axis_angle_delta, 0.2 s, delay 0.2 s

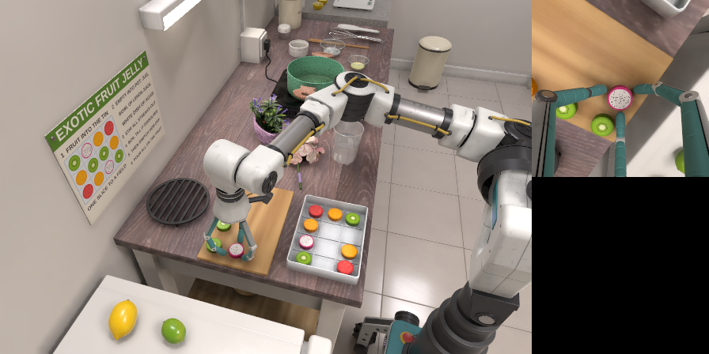R 601 167 26, 0 0 -100, -14 99 0, 48, tips 0 -31 200, 26 15 199, -26 15 200. Base. Camera 303 640 808, 30 -66 -69, -91 -41 0

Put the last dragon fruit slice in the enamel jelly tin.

position: -0.1 0.0 0.0; gripper: 3.9; thumb: 0.0 0.5 0.0; index: -0.4 -0.3 0.0; middle: 0.4 -0.3 0.0
